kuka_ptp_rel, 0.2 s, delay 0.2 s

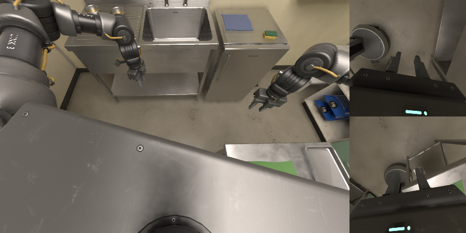R joints 83 41 -95 99 -82 -6 148, 512 -300 981, 0 0 -100, 0 -100 0, 40. L joints 93 41 -117 96 -65 0 54, 523 339 961, 0 0 -100, 100 0 0, 36. Torso joints 858. Base. Head 16 65. Camera 112 16 1531, 40 11 -91, 27 -96 0

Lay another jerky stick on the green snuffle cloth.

R: PTP_REL {A1 0.08, A2 0.24, A3 0.08, A4 0.83, A5 -0.13, A6 -0.15, A7 0.58}
L: PTP_REL {A1 0.16, A2 0.35, A3 0.05, A4 0.76, A5 -0.06, A6 -0.31, A7 0.34}
SET_base({forward -0.2, left 0.0, turn_left -2.49})
